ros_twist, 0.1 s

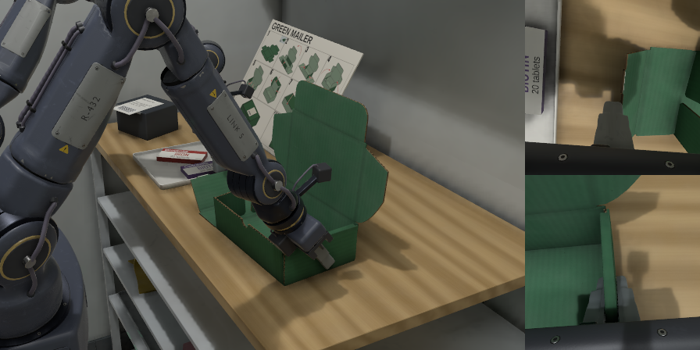R 548 -216 826, 59 5 -80, 8 -100 0, 9. L 515 138 864, 2 -15 -99, 8 -99 15, 0. Base. Camera 17 -1002 1411, 42 80 -42, 89 -46 0

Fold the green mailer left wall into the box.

right_twist: {linear: {x: 0.000, y: 0.000, z: 0.000}, angular: {x: 0.00, y: 0.00, z: 0.00}}
right_gripper: {position: 0.007}
left_twist: {linear: {x: -0.012, y: 0.172, z: -0.074}, angular: {x: 0.18, y: -0.04, z: 0.01}}
left_gripper: {position: 0.000}
cmd_vel: {linear: {x: -0.001, y: -0.003}, angular: {z: 0.00}}
